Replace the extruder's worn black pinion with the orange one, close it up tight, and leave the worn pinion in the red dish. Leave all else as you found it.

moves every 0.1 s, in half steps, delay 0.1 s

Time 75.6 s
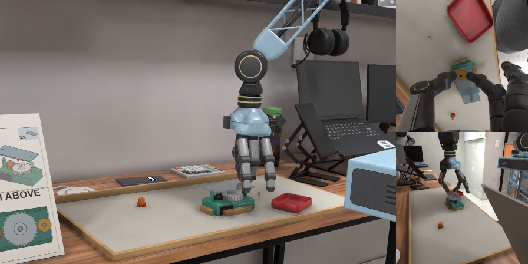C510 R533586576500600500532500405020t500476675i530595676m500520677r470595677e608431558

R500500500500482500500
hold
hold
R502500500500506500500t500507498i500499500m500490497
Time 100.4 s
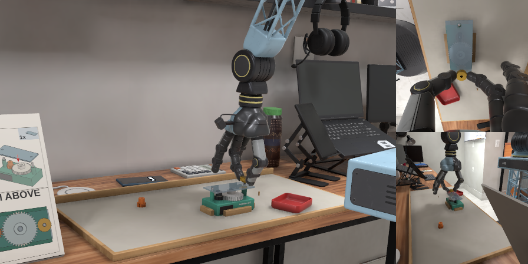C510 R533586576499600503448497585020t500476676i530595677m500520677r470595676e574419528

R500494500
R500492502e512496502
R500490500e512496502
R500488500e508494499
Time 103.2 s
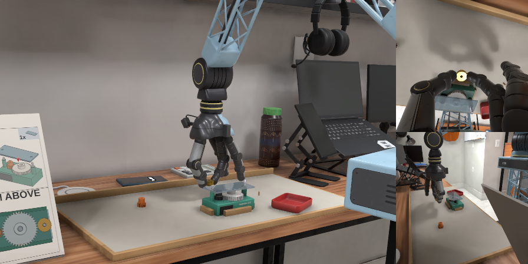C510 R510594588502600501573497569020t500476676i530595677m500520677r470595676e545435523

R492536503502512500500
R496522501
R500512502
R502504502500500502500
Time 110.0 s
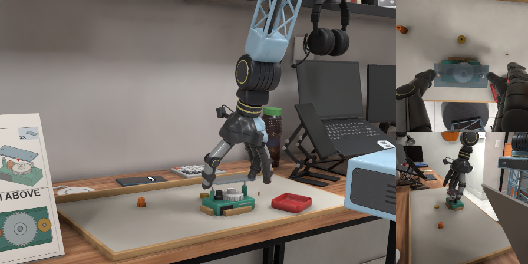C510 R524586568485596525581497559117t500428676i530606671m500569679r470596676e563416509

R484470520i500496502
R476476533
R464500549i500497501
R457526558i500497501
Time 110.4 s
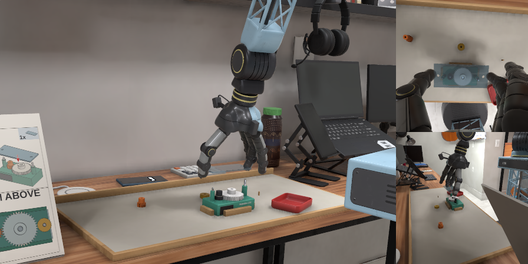C510 R521580573485596525581497559117t500428676i530601674m500569679r470595676e563415505

R455548560i500496502
R461560556i500495502
R469562542
R478560529
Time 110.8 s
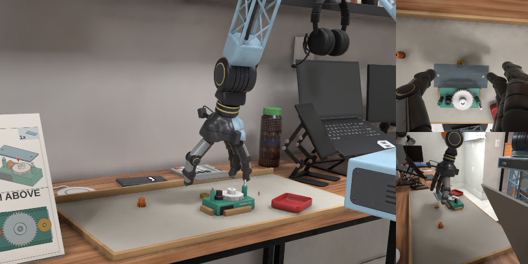C510 R512591585486596525581497559117t500428676i530596676m500569679r470595676e554424515

R488550518
R495538509
R499524504
R500514500
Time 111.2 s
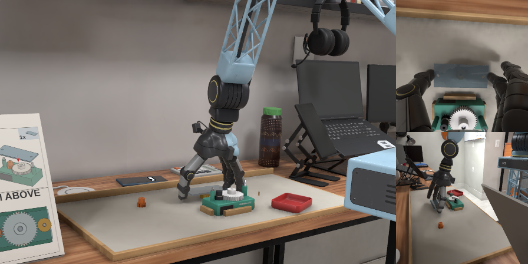C510 R509601588485596525581497559117t500428676i530595676m500569679r470595676e549432523

hold
hold
hold
Rt500508501m500487501
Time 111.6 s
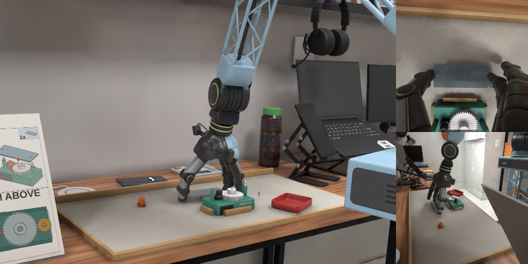C510 R509602588485596525581498559117t500428676i530595676m500569679r470595676e549433525

Rt500499500m500500501
Rm500501500
Rt500499500
Rt500499500m500499500
Rt500498500m500500501
R500496500
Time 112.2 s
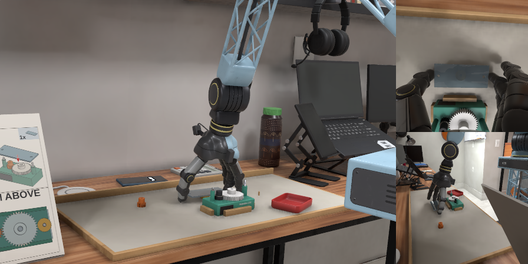C510 R509602588485596525581498559122t500426676i530595676m500572679r470595676e549433525

R500488500t500497500
R500478500t500499501m500499500
R500470500
R500474500t500499500i500514492m500504499r500515492
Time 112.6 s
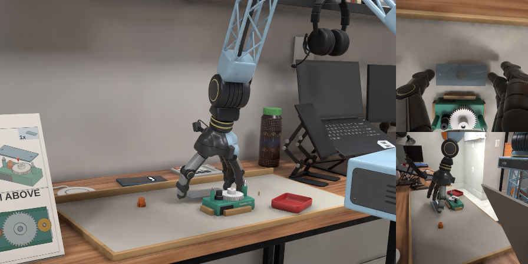C510 R509599588485596525581497559124t500424676i530595676m500571680r470595676e550432523

R498486500t500498500i500517491m500505499r500517491
R500496500t500498499i500517490m500505499r500517490
Rt500498499i500514490r500516489
Ri500513490r500513490
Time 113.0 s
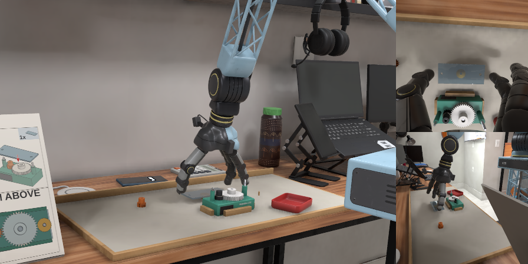C510 R509596588485596525581497559129t500423676i530612667m500576679r470613667e550430521

R500494500500502500500t500498500i500511492m500498500r500509492
R501482496500506500500t500502500m500494500
R501472492498514500500t500506500m500491500
R502468486494524501500t500510500m500489500
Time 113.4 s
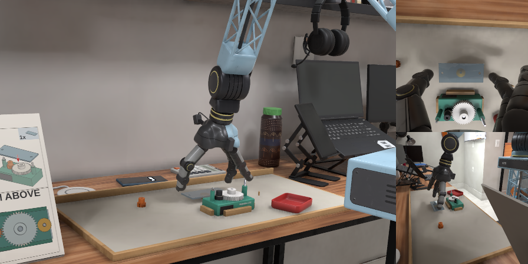C510 R509594588486596525583498556127t500422676i530625657m500572678r470620661e550429519

R504468481492532501500t500511500m500489500e485488449
R505468477492540501500m500489500e478490440
R507470475492546499500t500507500m500489500e473496435
R505474473490546499500t500507500m500489500e472500437
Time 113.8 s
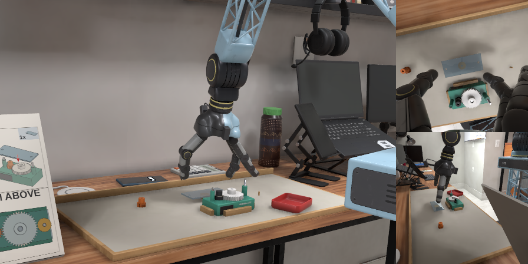C510 R511587584491597523594501533103t500433676i530625657m500559678r470619662e548426509

R507476475490546499500t500508500m500489500e472502443
R507478475490546499500t500509500m500489500
R507482475490546499500t500509500m500488500
R507484475490546499500t500509500m500488500
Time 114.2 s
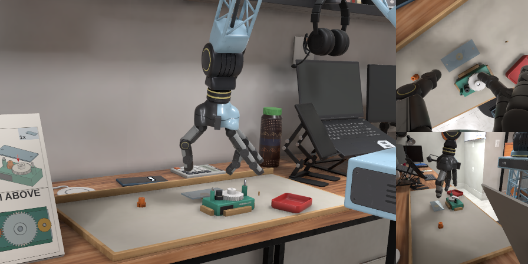C510 R512581577498599517600503495078t500442676i530625657m500544678r470619662e542426495

R507486475490546499500t500509500m500488500
R507488475490546499500t500509500m500488500
R507490475490546501500t500510500m500489500
R509492477490546501500t500511500m500494500
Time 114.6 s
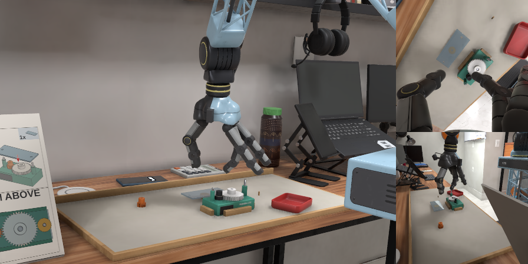C510 R514579572502599510594502465056t500451676i530625657m500531678r470619662e539427490

R509494477490546499500t500512500m500495500
R507498477490544499500t500512500
R505504477490542501500t500512500
R508508481490538501500t500502499m500497499
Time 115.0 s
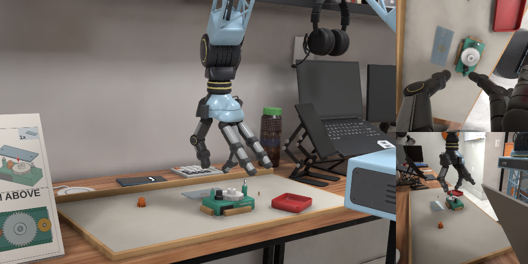C510 R516578567504600503577499436037t500464676i530625657m500525678r470619662e537428486

R506514483492530501500t500505498i500497503m500491497r500504497
R504522487494524501500t500503500i500499500m500501500r500506495
R505524491496516499500t500504501i500500499m500503501
R503520496498508500500t500503501i500502498
